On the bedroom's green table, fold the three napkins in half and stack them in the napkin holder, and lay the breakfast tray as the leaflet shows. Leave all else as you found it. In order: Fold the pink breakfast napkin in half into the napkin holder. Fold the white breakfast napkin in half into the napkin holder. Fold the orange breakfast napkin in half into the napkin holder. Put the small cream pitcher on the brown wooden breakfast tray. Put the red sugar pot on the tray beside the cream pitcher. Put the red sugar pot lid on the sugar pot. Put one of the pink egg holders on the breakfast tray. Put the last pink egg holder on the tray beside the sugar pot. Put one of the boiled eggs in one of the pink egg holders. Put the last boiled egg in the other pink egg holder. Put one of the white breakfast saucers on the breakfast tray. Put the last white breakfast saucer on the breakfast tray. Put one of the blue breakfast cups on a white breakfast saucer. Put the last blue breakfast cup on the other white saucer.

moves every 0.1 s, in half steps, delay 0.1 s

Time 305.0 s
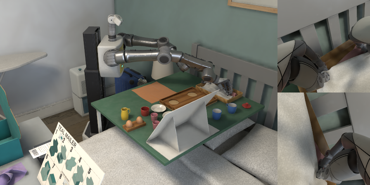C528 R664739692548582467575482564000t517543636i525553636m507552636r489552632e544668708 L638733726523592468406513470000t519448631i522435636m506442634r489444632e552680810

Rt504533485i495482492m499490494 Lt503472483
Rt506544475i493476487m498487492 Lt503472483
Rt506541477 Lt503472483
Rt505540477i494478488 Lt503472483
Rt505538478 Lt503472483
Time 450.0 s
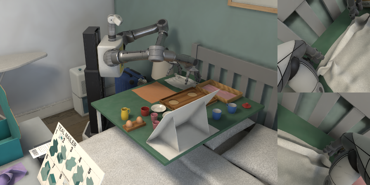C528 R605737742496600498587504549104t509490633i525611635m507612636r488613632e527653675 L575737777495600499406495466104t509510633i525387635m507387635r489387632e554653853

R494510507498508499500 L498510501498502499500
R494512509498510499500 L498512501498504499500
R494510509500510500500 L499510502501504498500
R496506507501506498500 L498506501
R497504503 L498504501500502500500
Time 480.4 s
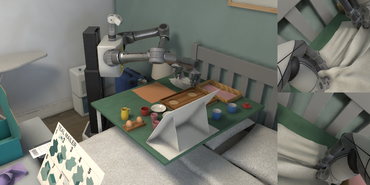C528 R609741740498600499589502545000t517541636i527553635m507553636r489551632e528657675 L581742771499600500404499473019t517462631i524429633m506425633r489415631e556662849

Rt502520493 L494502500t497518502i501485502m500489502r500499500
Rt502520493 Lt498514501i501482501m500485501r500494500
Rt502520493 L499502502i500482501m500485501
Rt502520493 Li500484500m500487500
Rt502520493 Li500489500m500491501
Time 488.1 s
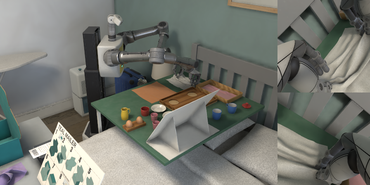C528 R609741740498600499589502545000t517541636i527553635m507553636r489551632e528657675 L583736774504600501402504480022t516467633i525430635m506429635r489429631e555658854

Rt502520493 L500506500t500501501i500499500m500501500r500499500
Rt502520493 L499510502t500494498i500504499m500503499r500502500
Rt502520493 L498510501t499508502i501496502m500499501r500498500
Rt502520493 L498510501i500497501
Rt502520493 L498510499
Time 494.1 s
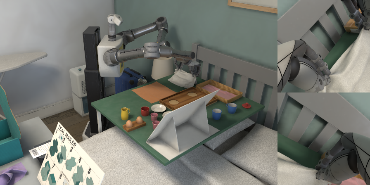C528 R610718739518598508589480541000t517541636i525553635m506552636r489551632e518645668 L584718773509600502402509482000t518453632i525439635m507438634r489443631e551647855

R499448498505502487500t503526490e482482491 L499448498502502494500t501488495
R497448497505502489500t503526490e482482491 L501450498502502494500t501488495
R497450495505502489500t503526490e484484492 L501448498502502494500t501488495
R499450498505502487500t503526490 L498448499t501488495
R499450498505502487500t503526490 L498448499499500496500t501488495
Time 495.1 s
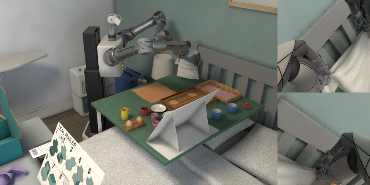C528 R610696737537592516585460535000t517541636i525553635m506552636r489551632e509636663 L584696772517599503403517484000t518453632i525439635m507438634r489443631e546635855

Rt503526490 Lt501488495
Rt503526490 Lt500489496
Rt503526490 L498498501t500489496
Rt503526490 Lt500488496i498509497
Rt503526490 Lt500488495m500503499r500501500
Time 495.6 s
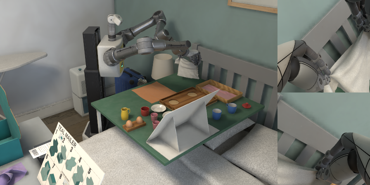C528 R610695737537592516584460535000t517541636i525553635m506552636r489551632e508636663 L585695772517599503403517484000t518452632i525439635m507441633r489443631e546635855

Rt503526490 Lt501488495i498510496
R497498503t503526490 Lt501488495i499511496
Rt503526490 Lt501488495
Rt503526490 Lt501488495
Rt503526490 Lt501488495m499503499
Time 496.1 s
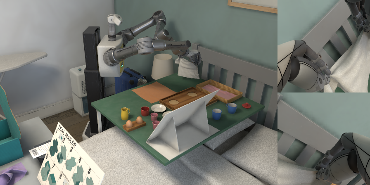C528 R610695737537592516584460535000t517541636i525553635m506552636r489551632e508636663 L585695772517599503403517484000t518452632i525439635m506442633r489443631e546635855

Rt503526490 Lt501488495
Rt503526490 Lt501488495
Rt503526490 Lt501488495r500501500
Rt503526490 Lt501488495
Rt503526490 Lt501488495
Rt503526490 Lt501488495
Rt503526490 Lt501488495
Rt503526490 Lt501488495
Rt503526490 Lt501488495
Rt503526490 Lt501488495
Rt503526490 Lt501488495
Rt503526490 Lt501488495
Rt503526490 Lt501488495
Rt503526490 Lt501488495
Rt503526490 Lt501488495
Rt503526490 Lt501488495
Rt503526490 Lt501488495
Rt503526490 Lt501488495
Rt503526490 Lt501488495
Rt503526490 Lt501488495
Rt503526490 Lt501488495
Rt503526490 Lt501488495
Rt503526490 Lt501488495
Rt503526490 Lt501488495
Rt503526490 Lt501488495
Rt503526490 Lt501488495
Rt503526490 Lt501488495
Rt503526490 Lt501488495
Rt503526490 Lt501488495
Rt503526490 Lt501488495
Rt503526490 Lt501488495
Rt503526490 Lt501488495
Rt503526490 Lt501488495
Rt503526490 Lt501488495
Rt503526490 Lt501488495
Rt503526490 Lt501488495
Rt503526490 Lt501488495
Rt503526490 Lt501488495
Rt503526490 Lt501488495
Rt503526490 Lt501488495
Rt503526490 Lt501488495
Rt503526490 Lt501488495
Rt503526490 Lt501488495
Rt503526490 Lt501488495
Rt503526490 Lt501488495
Rt503526490 Lt501488495
Rt503526490 Lt501488495
Rt503526490 Lt501488495
Rt503526490 Lt501488495
Rt503526490 Lt501488495
Rt503526490 Lt501488495
Rt503526490 Lt501488495
Rt503526490 Lt501488495
Rt503526490 Lt501488495
Rt503526490 Lt501488495
Rt503526490 Lt501488495
Rt503526490 Lt501488495
Rt503526490 Lt501488495
Rt503526490 Lt501488495
Rt503526490 Lt501488495
Rt503526490 Lt501488495
Rt503526490 Lt501488495
Rt503526490 Lt501488495
Rt503526490 Lt501488495
Rt503526490 Lt501488495
Rt503526490 Lt501488495
Rt503526490 Lt501488495
Rt503526490 Lt501488495
Rt503526490 Lt501488495
Rt503526490 Lt501488495
Rt503526490 Lt501488495
Rt503526490 Lt501488495
Rt503526490 Lt501488495
Rt503526490 Lt501488495
Rt503526490 Lt501488495
Rt503526490 Lt501488495
Rt503526490 Lt501488495
Rt503526490 Lt501488495
Rt503526490 Lt501488495
Rt503526490 Lt501488495
Rt503526490 Lt501488495
Rt503526490 Lt501488495
Rt503526490 Lt501488495
Rt503526490 Lt501488495
Rt503526490 Lt501488495
Rt503526490 Lt501488495
Rt503526490 Lt501488495
Rt503526490 Lt501488495
Rt503526490 Lt501488495
Rt503526490 Lt501488495
Rt503526490 Lt501488495
Rt503526490 Lt501488495
Rt503526490 Lt501488495
Rt503526490 Lt501488495
Rt503526490 Lt501488495
Rt503526490 Lt501488495
Rt503526490 Lt501488495
Rt503526490 Lt501488495
Rt503526490 Lt501488495
Rt503526490 Lt501488495
Rt503526490 Lt501488495
Rt503526490 Lt501488495
Rt503526490 Lt501488495
Rt503526490 Lt501488495
Rt503526490 Lt501488495
Rt503526490 Lt501488495
Rt503526490 Lt501488495
Rt503526490 Lt501488495
Rt503526490 Lt501488495
Rt503526490 Lt501488495
Rt503526490 Lt501488495
Rt503526490 Lt501488495
Rt503526490 Lt501488495
Rt503526490 Lt501488495
Rt503526490 Lt501488495
Rt503526490 Lt501488495
Rt503526490 Lt501488495
Rt503526490 Lt501488495
Rt503526490 Lt501488495
Rt503526490 Lt501488495
Rt503526490 Lt501488495
Rt503526490 Lt501488495
Rt503526490 Lt501488495
Rt503526490 Lt501488495
Rt503526490 Lt501488495
Rt503526490 Lt501488495
Rt503526490 Lt501488495
Rt503526490 Lt501488495
Rt503526490 Lt501488495
R495500503t503526490 L496498501t501488495
R489500501t503526490 L492500500t501488495
R484502498t503526490 L486500498t501488495
R478502496501500498500t503526490 L480500497t501488495
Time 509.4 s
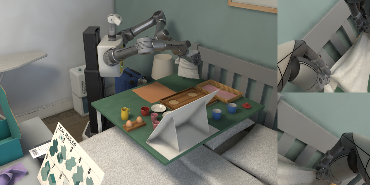C528 R609696737537592516584460535000t517541636i525553635m506552636r489551632e507636663 L584695771517599503403517484000t518452632i525439635m506443633r489444631e546634854

R470504494t503526490 L474500495t501488495
R465506493t503526490 L469502494501500498500t501488495
R463508492t503526490 L469504494t501488495e498494485
R463508492500500500500t503526490 L469504494t501488495
R463508490501500498500t503526490 L469504494500498500500t501488495
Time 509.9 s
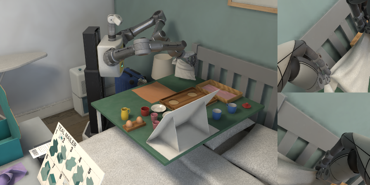C528 R601698734538591516584459535000t517541636i525553635m506552636r489551632e502637658 L577696769518598503403518484000t518452632i525439635m506443633r489444631e546633851

R463508492t503526490e479502484 L469502494t501488495
R463508492t503526490 L469502494t501488495
R463506492t503526490 L468502496t501488495
R465508493500500500500t503526490 L469504494501500498500t501488495
R465508493t503526490 L469504494t501488495
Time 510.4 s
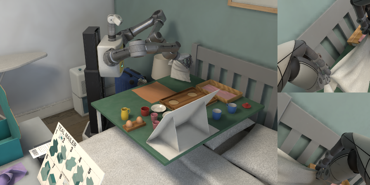C528 R592700731539591517584458535000t517541636i525553635m506552636r489551632e495638652 L569697767518598503403519483000t518452632i525439635m506443633r489444631e545632847

R463508492t503526490 L469504494t501488495
R463506490499500498500t503526490 L469504494500498500500t501488495
R463506492t503526490 L469502494t501488495
R463508492t503526490 L469502494t501488495
R465510491t503526490 L469504494501500498500t501488495e493490478
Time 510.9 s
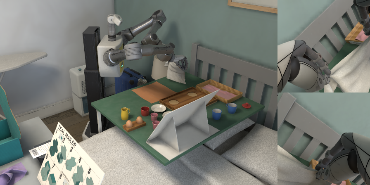C528 R583702728540590517583456535000t517541636i525553635m506552636r489551632e488641647 L561699765519598503404520482000t518452632i525439635m506443633r489444631e545631842

R467512493500500500500t503526490 L470508494t501488495e486476474
R472516495t503526490 L476514496t501488495e482474473
R482522497t503526490 L484522498t501488495e492490477
R494530498499498502500t503526490 L494530500501500498500t501488495e505512483
R503534503t503526490 L501534502t501488495
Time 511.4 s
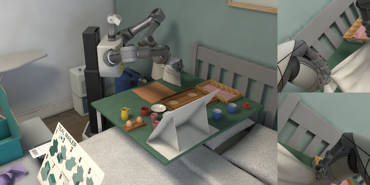C528 R576707726540590517583456535000t517541636i525553635m506552636r489551632e484644644 L555703763521598504404521482000t518452632i525439635m506443633r489444631e543627836

R511528505499498502500t503526490 L509532506501500498500t501488495
R516520508499498502500t503526490 L516528510501500496500t501488495
R522512512t503526490 L520522511500500494500t501488495
R526510513500498500500t503526490 L524520510500500494500t501488495
R527506513t503526490 L526518511500500494500t501488495
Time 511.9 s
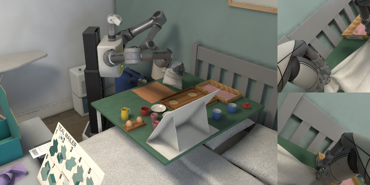C528 R581714727538591517583458537000t517541636i525553635m506552636r489551632e491646647 L559711765524597505405525483000t518452632i525439635m506443633r489444631e546633836

R528506511500498500500t503526490e531498516 L527518513502500494500t501488495
R526504513t503526490e531498516 L527516515502500494500t501488495
R525502515499498498500t503526490e529500516 L527516515500500494500t501488495
R525500515t503526490 L526518517500500494500t501488495
R525500515t503526490 L525516517500500492500t501488495
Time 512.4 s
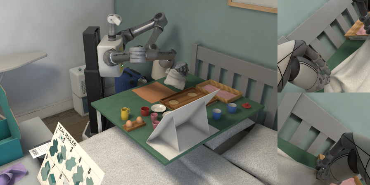C528 R588716731538591518582458538000t517541636i525553635m506552636r489551632e498646651 L567716768529596506406530483000t518452632i525439635m506443633r489444631e548637839

R519500513500498500500t503526490 L521512514t501488495
R514500510t503526490 L516510510501500496500t501488495
R509498506t503526490 L508506508501500496500t501488495
R505498503t503526490 L503502505t501488495
Rt503526490 Lt501488495
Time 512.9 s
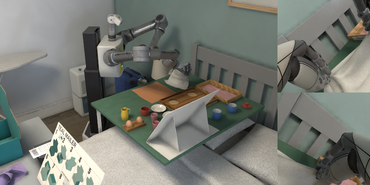C528 R593716733538591518582458539000t517541636i525553635m506552636r489551632e502646653 L572719771533594506407534483000t518452632i525439635m506443633r489444631e549640840

Rt503526490 L499498502t501488495
R497500503t503526490 Lt501488495
Rt503526490 Lt501488495
Rt503526490 Lt501488495
Rt503526490 Lt501488495
Rt503526490 Lt501488495
Rt503526490 Lt501488495
Rt503526490 Lt501488495
Rt503526490 Lt501488495
Rt503526490 Lt501488495
Rt503526490 Lt501488495
Rt503526490 Lt501488495
Rt503526490 Lt501488495
Rt503526490 Lt501488495
Rt503526490 Lt501488495
Rt503526490 Lt501488495
Rt503526490 Lt501488495
Rt503526490 Lt501488495
Rt503526490 Lt501488495
Rt503526490 Lt501488495
Rt503526490 Lt501488495
Rt503526490 Lt501488495
Rt503526490 Lt501488495
Rt503526490 Lt501488495
Rt503526490 Lt501488495
Rt503526490 Lt501488495
Rt503526490 Lt501488495
Rt503526490 Lt501488495
Rt503526490 Lt501488495
Rt503526490 Lt501488495
Rt503526490 Lt501488495
Rt503526490 Lt501488495
Rt503526490 Lt501488495
Rt503526490 Lt501488495
Rt503526490 Lt501488495
Rt503526490 Lt501488495
Rt503526490 Lt501488495
Rt503526490 Lt501488495
Rt503526490 Lt501488495
Rt503526490 Lt501488495
Rt503526490 Lt501488495
Rt503526490 Lt501488495
Rt503526490 Lt501488495
Rt503526490 Lt501488495
Rt503526490 Lt501488495
Rt503526490 Lt501488495
Rt503526490 Lt501488495
Rt503526490 Lt501488495
Rt503526490 Lt501488495
Rt503526490 Lt501488495
Rt503526490 Lt501488495
Rt503526490 Lt501488495
Rt503526490 Lt501488495
Rt503526490 Lt501488495
Rt503526490 Lt501488495
Rt503526490 Lt501488495
Rt503526490 L499502504t501488495
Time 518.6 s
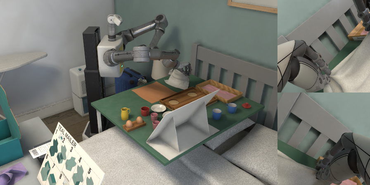C528 R593716733538591518582458539000t517541636i525553635m506552636r489551632e502646653 L573719771533594506407534483000t518452632i525439635m506443633r489444631e549640840

R498502501t503526490 L499504504t501488495
R498506501t503526490 L499508502t501488495
R498508501t503526490 L499512502t501488495e502506492
R496510501t503526490 L501518502t501488495
R494512500t503526490 L499520502t501488495
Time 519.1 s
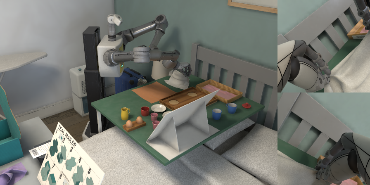C528 R593718733538591518582458539000t517541636i525553635m506552636r489551632e502648653 L573723771533594506407534483000t518452632i525439635m506443633r489444631e550641839

R492514500t503526490 L496522501t501488495
R492512498500498500500t503526490 L490520497500498500500t501488495
R490512497t503526490 L487518495499498502500t501488495
R488510497t503526490 L486516492t501488495
R488510497499500502500t503526490 L486516492499500502500t501488495
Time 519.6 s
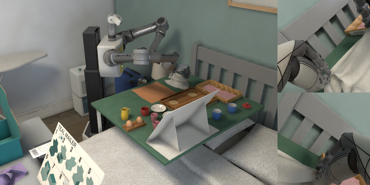C528 R591722732538591519581458540000t517541636i525553635m506552636r489551632e502651651 L571728769532594507407533482000t518452632i525439635m506443633r489444631e552646836

R489510495t503526490 L485518494499500504500t501488495
R490510497t503526490 L487518495t501488495
R490510497t503526490 L486516492498500501500t501488495
R490510497498500501500t503526490 L484514492499500504500t501488495
R490508497t503526490 L484514492498500506500t501488495e501506488
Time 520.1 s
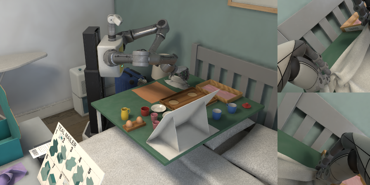C528 R589725730537591518582459540000t517541636i525553635m506552636r489551632e501652650 L567733767530595506406530482000t518452632i525439635m506443633r489444631e553649832

R490506499t503526490 L484512492t501488495
R488506497499500502500t503526490 L484512492499500504500t501488495
R489508495t503526490 L482514491498500506500t501488495
R490508497t503526490 L484512492t501488495
R492506498t503526490 L487510493499502504500t501488495
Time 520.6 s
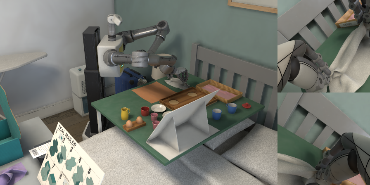C528 R587728729536592518582460540000t517541636i525553635m506552636r489551632e499653649 L563737764526597505405526481000t518452632i525439635m506443633r489444631e553652829

R494502498t503526490 L489506495t501488495
R496500501t503526490 L492504498499500502500t501488495
R496500501t503526490 L494502498t501488495
Rt503526490 Lt501488495
Rt503526490 Lt501488495
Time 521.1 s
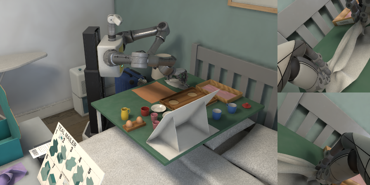C528 R586729728536592518583460540000t517541636i525553635m506552636r489551632e499654648 L562739763524597504405524482000t518452632i525439635m506443633r489444631e553653828

Rt503526490 Lt501488495
Rt503526490 Lt501488495
Rt503526490 Lt501488495
Rt503526490 Lt501488495
Rt503526490 Lt501488495
Rt503526490 Lt501488495
Rt503526490 Lt501488495
Rt503526490 Lt501488495
Rt503526490 Lt501488495
Rt503526490 Lt501488495
Rt503526490 Lt501488495
Rt503526490 Lt501488495
Rt503526490 Lt501488495
Rt503526490 Lt501488495
Rt503526490 Lt501488495
Rt503526490 Lt501488495
Rt503526490 Lt501488495
Rt503526490 Lt501488495
Rt503526490 Lt501488495
Rt503526490 Lt501488495
Rt503526490 Lt501488495
Rt503526490 Lt501488495
Rt503526490 Lt501488495
Rt503526490 Lt501488495
Rt503526490 Lt501488495
Rt503526490 Lt501488495
Rt503526490 Lt501488495
Rt503526490 Lt501488495
Rt503526490 Lt501488495
Rt503526490 Lt501488495
Rt503526490 Lt501488495
Rt503526490 Lt501488495
Rt503526490 Lt501488495
Rt503526490 Lt501488495
Rt503526490 Lt501488495
Rt503526490 Lt501488495
Rt503526490 Lt501488495
Rt503526490 Lt501488495
Rt503526490 Lt501488495
Rt503526490 Lt501488495
Rt503526490 Lt501488495
Rt503526490 Lt501488495
Rt503526490 Lt501488495
Rt503526490 Lt501488495
Rt503526490 Lt501488495
Rt503526490 Lt501488495
Rt503526490 Lt501488495
Rt503526490 Lt501488495
Rt503526490 Lt501488495
Rt503526490 Lt501488495
Rt503526490 Lt501488495
Rt503526490 Lt501488495
Rt503526490 Lt501488495
Rt503526490 Lt501488495
Rt503526490 Lt501488495
Rt503526490 Lt500492497i498508497m501500500r500498500
Rt503526490 Lt499502500i499502499m501496501r500494500
Rt503526490 Lt498511502i499497500m500492502r500491500
Rt503526490 Lt498513502i500495500m500492502r500492500
Rt503526490 Lt498511502r500495500
Rt503526490 Lt499504501i500498501m500499500r500499500
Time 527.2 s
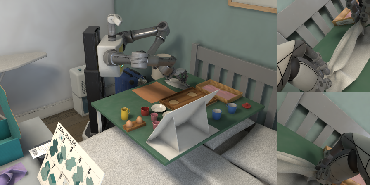C528 R586729728536592518583460540000t517541636i525553635m506552636r489551632e499654648 L562739763524597504405524482013t516464634i525435635m506434635r489435631e553653828

Rt503526490 Lt499503500i500497500m500497500r500496500
Rt503526490 Lt499503500i500496500m500496500r500495500
Rt503526490 Lr500496500
Rt503526490
Rt503526490
Rt503526490 Lt500501500
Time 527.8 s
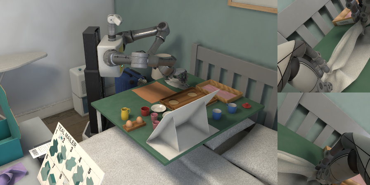C528 R586729728536592518583460540000t517541636i525553635m506552636r489551632e499654648 L562739763524597504405524482021t515468634i525430635m506430635r489430631e553653828

Rt503526490 L498492501t499503500i500497500m500497500r500497500
Rt503526490 L498482501t500501500i500499500m500499500r500499500
Rt503526490 L496476501t499503500i500497500m500497500r500497500
R497498503t503526490 L496478501t500501500i500499500m500499500r500499500
Rt503526490 L496478501t499504500i500496500m500496500r500496500
Rt503526490 L498478501t500501500i500499500m500499500r500499500
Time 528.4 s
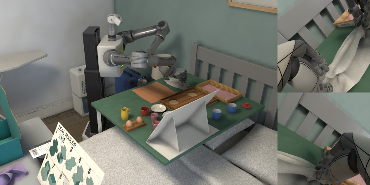C528 R586729729536592518583460540000t517541636i525553635m506552636r489551632e499654648 L561734763524597504405524482027t515471634i525427635m507427635r489427631e552650829

Rt503526490 L498478501t499504500i500497500m500497500r500497500
Rt503526490 L496478501t500501500i499500500m500500499r500499500
Rt503526490 L496484501499500504500t499504500i500497500m500496500r500496500e496486507
Rt503526490 L497494503497502510500t500501500i500499500m500499500r500499500
Rt503526490 L498498506499504512500t499503499i500496500m500496500r500497500
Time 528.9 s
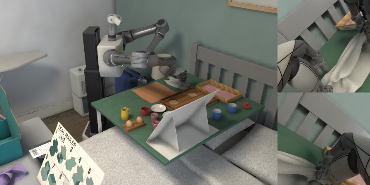C528 R586729729536592518583460540000t517541636i525553635m506552636r489551632e499654648 L561730762522597504404522482035t514475634i525424635m507424635r489423631e551646831

Rt503526490 L498500506498504514500t500501500i500499500m500499500r500500499
Rt503526490 L497500503498502514500t499504500i500496500m500496500r500497500
Rt503526490 L497498503496502514500t500502500i500499500m500499500r500499500
Rt503526490 L498498506497502512500t499504500i500496500m500496500r500495500
Rt503526490 L498500508499502512500t500501500i500499500m500499500r500499500
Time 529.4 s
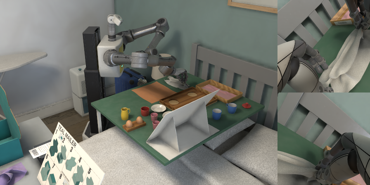C528 R586729728536592518583460540000t517541636i525553635m506552636r489551632e499654648 L560730763510600502402510484042t514478634i525420635m507420635r489420631e552647837

Rt503526490 L497500505498502514500t499504500i500496500m500496500r500496500
Rt503526490 L497498503496502514500t500501500i500499500m500499500r500499500
Rt503526490 L497500505496502514500t499504500i500496500m500496500r500496500
Rt503526490 L498500506497502512500t500501500i500499500m500499500r500499500
Rt503526490 L499502504498502508500t499504500i500496500m500496500r500496500
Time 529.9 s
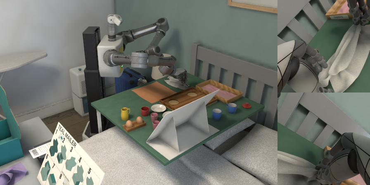C528 R586729729536592518583460540000t517541636i525553635m506552636r489551632e499654648 L559730764497600500401497486050t513482634i525416635m507416635r489415631e553648843

Rt503526490 L497508503t499506500i500494500m500494500r500494500
Rt503526490 L498510501t499509500i500491500m500491500r500491500
Rt503526490 L498512501t498510500i500490500m500490500r500490500
Rt503526490 L499512502t498511500i500489500m500489500r500489500
Rt503526490 L498510501t498511500i500489500m500489500r500489500
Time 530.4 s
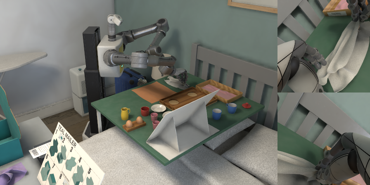C528 R586729728536592518583460540000t517541636i525553635m506552636r489551632e499654648 L559733764495600499401495487072t511493634i525405635m507404635r489404631e553650843

Rt503526490 L498506501t498511499i500489500m500489500r500489500
Rt503526490 Lt498510499i500490500m500490500r500491500
Rt503526490 Lt499508499i500495500m500492500r500492500
Rt503526490 Li500497499
Rt503526490
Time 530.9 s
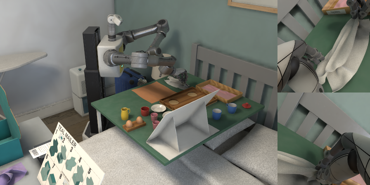C528 R586729729536592518583460540000t517541636i525553635m506552636r489551632e499654648 L559735764495600499401495487104t509510633i525389635m507388635r488388631e554651843

Rt503526490
Rt503526490 Li500499500
Rt503526490
Rt503526490
Rt503526490
Rt503526490
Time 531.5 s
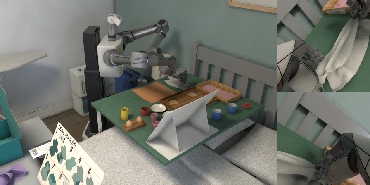C528 R586729729536592518583460540000t517541636i525553635m506552636r489551632e499654648 L559734764495600499401495487104t509510633i525388635m507387635r488387631e554651843

Rt503526490
Rt503526490
Rt503526490
Rt503526490
Rt503526490
Rt503526490
Rt503526490
Rt503526490
Rt503526490
Rt503526490
Rt503526490
Rt503526490
Rt503526490
Rt503526490
Rt503526490
Rt503526490
Rt503526490
Rt503526490
Rt503526490
Rt503526490
Rt503526490
Rt503526490
Rt503526490
Rt503526490
Rt503526490
Rt503526490
Rt503526490
Rt503526490
Rt503526490
Rt503526490
Rt503526490
Rt503526490
Rt503526490
Rt503526490
Rt503526490
Rt503526490
Rt503526490
Rt503526490
Rt503526490
Rt503526490
Rt503526490
Rt503526490
Rt503526490
Rt503526490
Rt503526490
Rt503526490
Rt503526490
Rt503526490
Rt503526490
Rt503526490
Rt503526490
Rt503526490
Rt503526490
Rt503526490
Rt503526490
Rt503526490
Rt503526490
Rt503526490
Rt503526490
Rt503526490
Rt503526490
Rt503526490
Rt503526490
Rt503526490
Rt503526490
Rt503526490
Rt503526490
Rt503526490
Rt503526490 L499500504
Rt503526490 L501502504
Rt503526490 L503506505
Rt503526490 L503510505501500498500e501504496
Rt503526490 L503514505
Rt503526490 L501514504501500498500
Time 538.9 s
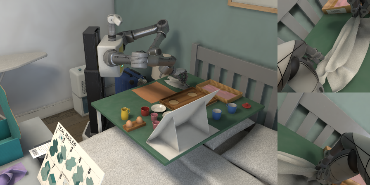C528 R586729729536592518583460540000t517541636i525553635m506552636r489551632e499654648 L560737765496600499401496487104t509510633i525388635m507387635r488387631e554652843

Rt503526490 L499514502
Rt503526490 L498514501
Rt503526490 L498510501
Rt503526490 L498506501
Rt503526490
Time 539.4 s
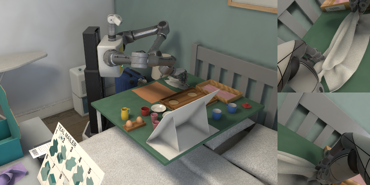C528 R586729729536592518583460540000t517541636i525553635m506552636r489551632e499654648 L560740765496600500401496487104t509510633i525388635m507387635r488387631e555654842

Rt503526490
Rt503526490
Rt503526490
Rt503526490
Rt503526490
Rt503526490 L499502502
Rt503526490 L499506502
Rt503526490
Rt503526490
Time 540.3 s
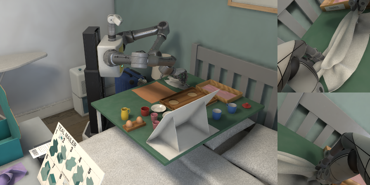C528 R586729729536592518583460540000t517541636i525553635m506552636r489551632e499654648 L560741765497600500401497487104t509510633i525388635m507387635r488387631e555655842

Rt503526490
Rt503526490 L497502503
Rt503526490
Rt503526490
Rt503526490 L498504501m499500500
Rt503526490
Rt503526490
